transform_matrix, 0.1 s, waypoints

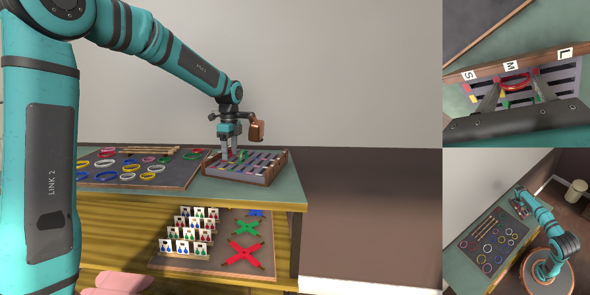R 515 -439 48, 0 0 -100, 81 -58 0, 68. Camera -340 -292 314, 95 -13 -27, -14 -99 -3
matrix: 0.582 0.813 0.002 0.515 0.813 -0.582 0.000 -0.439 0.001 0.001 -1.000 0.048; gripper: 0.068

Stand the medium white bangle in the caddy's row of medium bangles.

matrix: 0.583 0.812 0.003 0.515 0.812 -0.583 -0.002 -0.438 0.000 0.003 -1.000 0.055
